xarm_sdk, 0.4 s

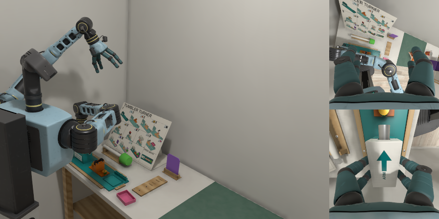R 449 113 888, 0 0 -100, -95 30 0, 52, tips 19 -34 130, 19 34 131, -19 34 131, -19 -34 131. L 453 -67 1368, 35 -36 -87, -7 -93 36, 112, tips 19 66 131, 19 -66 131, -19 -66 131, -19 66 131. Base. Camera -724 -929 1697, 85 39 -35, 44 -90 7
right.set_servo_cartesian([449.3, 112.5, 887.6, 179.9, 0.2, -107.6])
right.set_gripper_position(392)
right.move_thumb(18.6, -33.7, 130.4)
right.move_index(18.6, 34.0, 130.6)
right.move_middle(-18.6, 34.0, 130.8)
right.move_ring(-18.6, -33.8, 131.0)
left.set_servo_cartesian([452.8, -67.4, 1367.7, 157.7, -20.7, 4.1])
left.set_gripper_position(850)
left.move_thumb(18.6, 66.1, 131.0)
left.move_index(18.6, -66.1, 131.0)
left.move_middle(-18.6, -66.1, 131.0)
left.move_ring(-18.6, 66.1, 131.0)
base.move(0.0, 0.0, 0.0)

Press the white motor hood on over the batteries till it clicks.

right.set_servo_cartesian([450.3, 112.0, 890.0, 180.0, -0.1, -107.6])
right.set_gripper_position(280)
right.move_thumb(18.6, 0.1, 119.0)
right.move_index(18.6, -16.5, 103.9)
right.move_middle(-18.6, -15.5, 106.1)
right.move_ring(-18.6, 15.5, 106.5)
left.set_servo_cartesian([455.2, -66.7, 1367.3, 157.6, -20.5, 4.1])
base.move(0.1, 0.1, 0.0)
